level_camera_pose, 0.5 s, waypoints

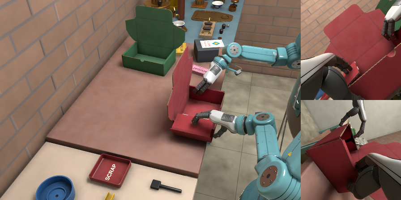R 169 801 1014, -55 83 3, -45 -27 -85, 3, tips 10 42 120, 21 57 123, 4 62 124. L 167 787 777, -45 85 29, 78 53 -34, 76, tips 15 -1 124, 21 -92 125, 4 -92 125. Base. Camera 849, -3 64 77, 100 5 0
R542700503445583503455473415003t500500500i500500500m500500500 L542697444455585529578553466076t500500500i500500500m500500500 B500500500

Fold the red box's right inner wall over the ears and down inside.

R542701503446584505456477413000t509524488i499482492m500488495 L543692438459586531572551454059t500489500i500509500m500507500
